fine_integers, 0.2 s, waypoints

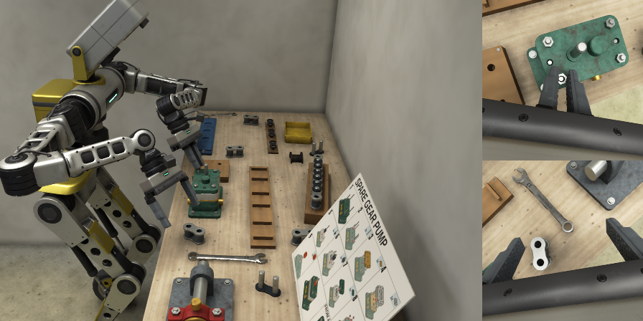R 415 -410 133, 52 -27 -81, -46 -89 0, 110. L 410 -109 114, 48 -23 -85, -43 -90 0, 12. Base. Camera 642 -1411 826, -6 88 -47, 100 8 2
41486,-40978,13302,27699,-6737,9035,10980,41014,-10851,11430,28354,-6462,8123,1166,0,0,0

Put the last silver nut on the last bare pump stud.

41485,-40982,13301,27700,-6738,9036,11000,41009,-10851,11012,28354,-6462,8129,0,9,-4,0
